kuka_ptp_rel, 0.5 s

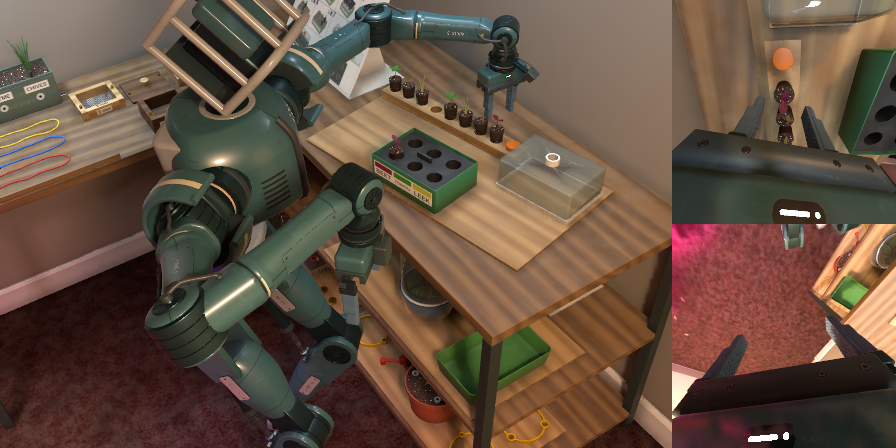R joints 126 60 -100 122 -64 98 -118, 344 -235 301, 0 0 -100, 0 100 0, 110. L joints 81 75 -83 70 -91 87 -51, 445 571 126, 0 0 -100, -71 -71 0, 53. Torso joints 386. Base. Camera 617 -1012 1191, -27 69 -67, 95 31 -7

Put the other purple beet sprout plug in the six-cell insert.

L: PTP_REL {A1 -5.88, A2 -1.25, A3 -1.51, A4 -1.42, A5 0.67, A6 -7.78, A7 -0.15}
L: GRIP(45.5)
